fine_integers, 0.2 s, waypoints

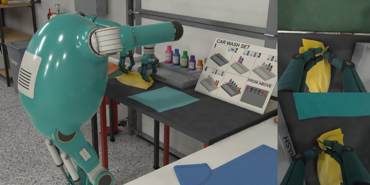R 467 7 838, -2 0 -100, -100 1 2, 0, tips 0 -10 144, 12 8 145, -12 7 145. L 467 209 839, -1 0 -100, 100 -1 -1, 1, tips 0 8 144, 12 -11 146, -12 -8 145. Base. Camera -768 -1503 1468, 57 74 -34, 79 -61 -1
46663,728,83827,21982,-22245,-142,0,0,-980,14442,1151,802,14543,-1152,651,14534,46701,20857,83896,-22272,-22048,182,59,0,836,14404,1152,-1073,14561,-1151,-794,14546,0,0,0

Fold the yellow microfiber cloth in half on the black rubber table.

46662,727,85527,21974,-22234,-150,0,0,-386,14192,1152,462,14374,-1152,268,14410,46700,20857,85596,-22256,-22051,188,0,0,258,14163,1152,-621,14385,-1152,-315,14405,8,-22,-3
